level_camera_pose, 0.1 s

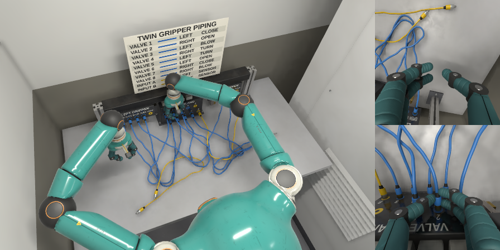R -42 1030 786, 0 100 2, -94 0 -35, 5, tips 0 -12 145, 12 9 146, -12 12 147. L -229 926 501, -1 100 1, -85 0 -53, 15, tips 0 17 146, 12 -16 146, -12 -15 147. Base. Camera 1128, 2 82 58, 100 -2 0
R489758446500600502406500465005t500500500i500500500m500500500 L443732375499600501415500447015t500500500i500500500m500500500 B500500500

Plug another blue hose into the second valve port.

R489758449499600502406500465000t500526485i500479489m500478489 L443732376499600500415500447015t500501500i500499500
